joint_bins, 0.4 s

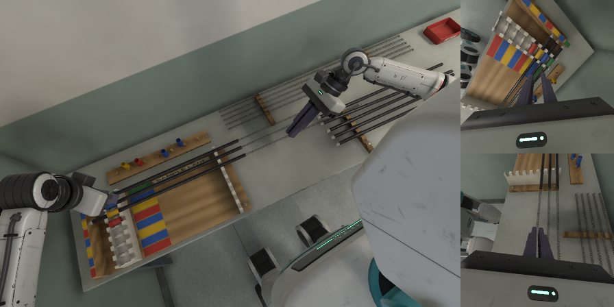R joints 54 57 -57 100 -72 74 -44, 438 -155 71, -6 66 -74, 97 -14 -21, 6. L joints 116 67 -109 94 96 -84 -25, 506 401 168, 20 -2 -98, 76 63 14, 20. Torso joints 268. Base. Camera 201 147 775, 37 -13 -92, -50 -86 -8

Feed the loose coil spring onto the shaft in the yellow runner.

144 85 109 126 101 115 169 0 128 128 128 128 128 128 128 40 129 128 128 128
